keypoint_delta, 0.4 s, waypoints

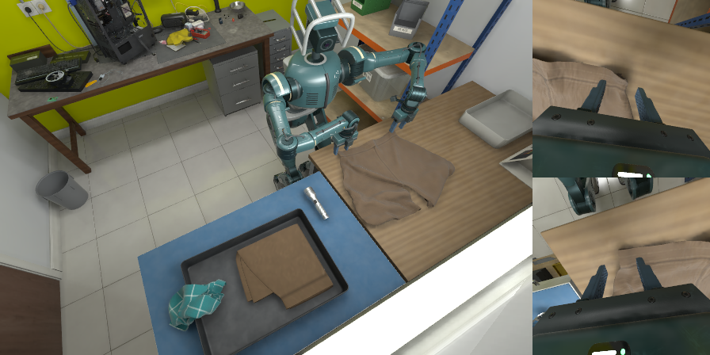R 326 971 780, 3 100 2, 91 -4 42, 52. L 629 966 910, -4 100 -2, 90 4 42, 52. Base. Camera 1021, -4 84 54, 100 4 0

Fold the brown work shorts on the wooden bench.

R507535502509500505501497499 L500535500496501496496497496
